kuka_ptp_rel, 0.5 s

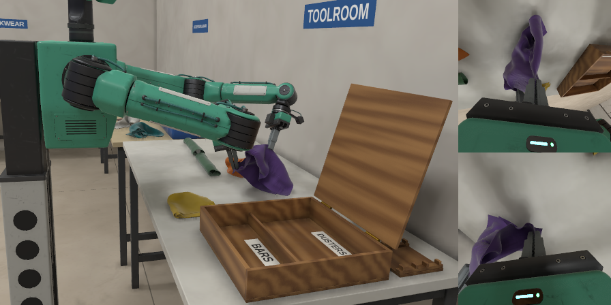R joints 74 15 -89 100 58 -86 13, 565 40 950, 28 4 -96, -91 32 -25, 2. L joints 78 10 -73 49 100 -99 -140, 694 29 1019, -38 -32 -87, 6 -95 32, 3. Torso joints 705. Base. Camera 106 -1420 1378, 28 93 -24, 96 -28 4

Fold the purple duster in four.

R: PTP_REL {A1 -1.22, A2 -0.55, A3 -2.43, A4 2.78, A5 -1.81, A6 0.30, A7 -2.09}
R: GRIP(0.0)
L: PTP_REL {A1 3.78, A2 -2.53, A3 -2.21, A4 -2.41, A5 -0.70, A6 -9.44, A7 2.77}
L: GRIP(5.7)
